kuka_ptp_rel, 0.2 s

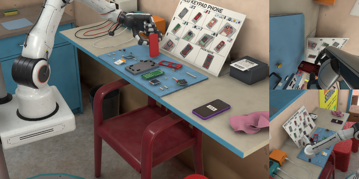R joints -38 38 86 -102 89 19, 690 166 91, 7 -91 -41, 100 8 -1, 25, tips 24 36 155, 23 100 157, 9 64 89, -14 61 79, -31 59 72. Torso joints 449. Base. Camera -131 -1332 791, 37 79 -49, 90 -44 -2

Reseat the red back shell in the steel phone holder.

PTP_REL {A1 -1.03, A2 2.47, A3 -1.55, A4 -3.66, A5 3.91, A6 -2.51}
GRIP(9.6)
